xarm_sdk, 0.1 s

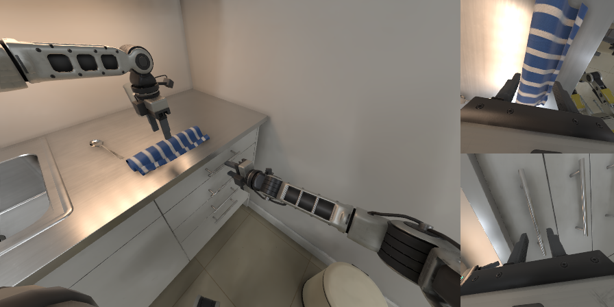R 541 126 821, 52 78 -34, -19 -29 -94, 38. L 494 351 994, 0 0 -100, -44 -90 0, 66. Base. Camera 122 20 1277, 73 18 -66, 24 -97 0
right.set_servo_cartesian([541.2, 125.7, 820.8, -110.0, -0.1, -33.8])
right.set_gripper_position(293)
left.set_servo_cartesian([494.3, 350.8, 994.1, 179.9, -0.2, -26.1])
left.set_gripper_position(510)
base.move(0.0, 0.0, 0.0)

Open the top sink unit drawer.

right.set_servo_cartesian([542.1, 127.7, 819.9, -110.0, -0.1, -33.8])
left.set_servo_cartesian([494.2, 350.9, 989.6, 179.9, -0.2, -26.1])
base.move(0.2, 0.0, 0.0)
